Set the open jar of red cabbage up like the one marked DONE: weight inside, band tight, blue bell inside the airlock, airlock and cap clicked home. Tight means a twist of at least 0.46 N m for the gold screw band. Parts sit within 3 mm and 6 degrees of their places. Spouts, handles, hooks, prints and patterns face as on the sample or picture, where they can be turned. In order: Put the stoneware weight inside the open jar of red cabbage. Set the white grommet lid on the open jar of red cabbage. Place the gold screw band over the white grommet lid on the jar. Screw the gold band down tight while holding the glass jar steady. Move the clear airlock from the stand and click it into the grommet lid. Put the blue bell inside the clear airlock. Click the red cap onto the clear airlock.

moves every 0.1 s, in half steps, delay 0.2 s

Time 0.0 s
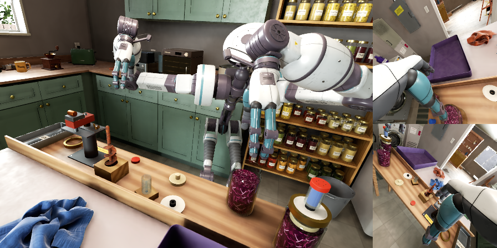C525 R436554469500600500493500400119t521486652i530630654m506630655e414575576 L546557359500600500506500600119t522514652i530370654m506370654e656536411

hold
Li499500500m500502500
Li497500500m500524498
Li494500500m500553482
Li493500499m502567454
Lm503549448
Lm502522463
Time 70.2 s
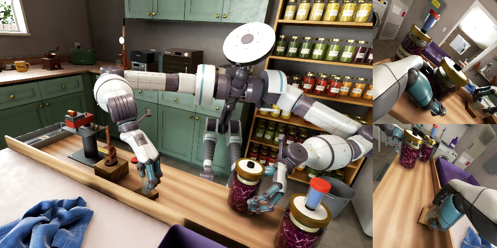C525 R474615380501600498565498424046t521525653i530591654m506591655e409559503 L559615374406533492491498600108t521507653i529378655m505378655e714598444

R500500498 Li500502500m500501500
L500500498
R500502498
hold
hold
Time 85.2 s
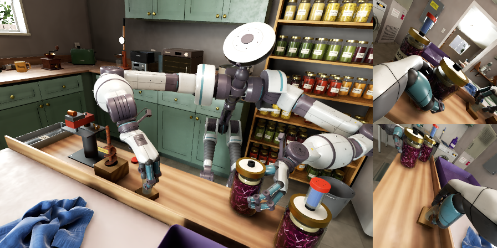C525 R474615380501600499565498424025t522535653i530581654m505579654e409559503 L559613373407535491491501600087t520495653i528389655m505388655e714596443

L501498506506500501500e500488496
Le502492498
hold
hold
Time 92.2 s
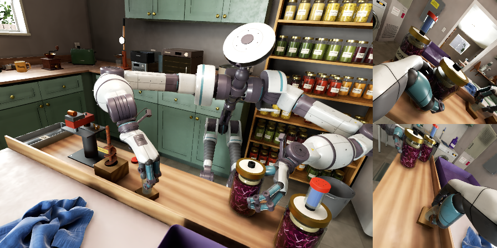C525 R474615380501600499565498424025t521535653i530581654m505579654e409559503 L559613372407535492491501600087t520495653i528389655m505388655e714595443

hold
hold
Rt501517496i499491498
hold
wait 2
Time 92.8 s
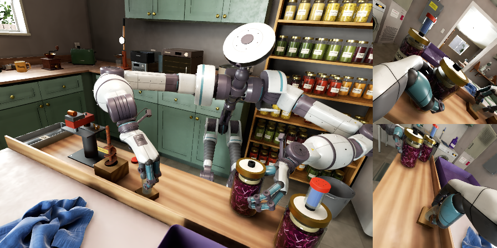C525 R474615380501600499565498424025t521535653i529581654m505579654e409559503 L559613372407535491491502600087t520495653i528389655m505388655e714596443

hold
hold
hold
hold
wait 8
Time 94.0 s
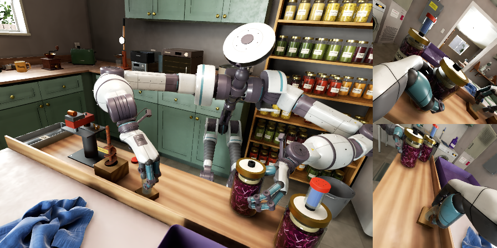C525 R474615380501600499565498424025t522534654i529581654m505579654e409559503 L559613372407535491491502600087t520495653i528389655m505388655e714596443

hold
L500496504504500502500e500492498
L499500506508500503500e500492498
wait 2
L502494502500500500500
hold
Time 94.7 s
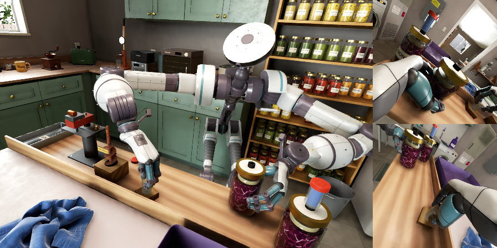C525 R474615380501600499565498424025t522534654i529581654m505579654e409559503 L559614373406534492491498600087t520495653i528389655m505388655e714595443

L500498502t506475500i501516500m500509500
L500500502t502491500i500505500m500503500
L500502502t500501500i500499500m500499500
L502506502
L502510500500500500500t501500500i500499500m500499500
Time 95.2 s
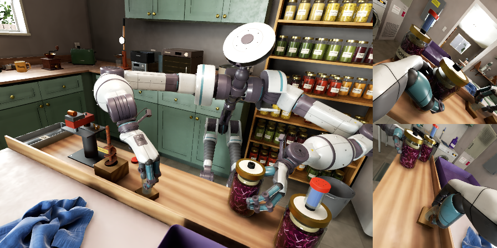C525 R474615380501600499565498424025t522534654i529581654m505579654e409559503 L559614373406534492491498600088t520496653i528389655m504388655e714596443

L502514500t501500500
L500514500t500502500i500497500m500497500
L500510500t499507500i500493500m501493500
R500500500 Lt500510500i501490500m501491500
